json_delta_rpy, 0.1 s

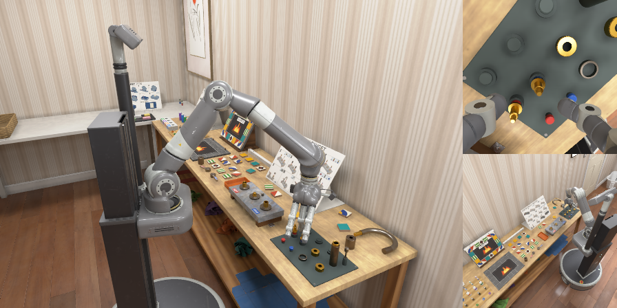R 589 -139 101, -4 -5 -100, -57 -82 6, 56, tips 0 -49 176, 30 124 157, 0 30 178, -30 125 157. Base. Camera 159 -1099 822, 14 91 -39, 99 -16 -1

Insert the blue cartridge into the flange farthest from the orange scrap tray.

{"arm": {"position": {"x": -0.2, "y": -0.6, "z": -0.2}, "grip": 0.27, "thumb": {"thumb_x": 0.0, "thumb_y": 3.1, "thumb_z": 0.0}}}
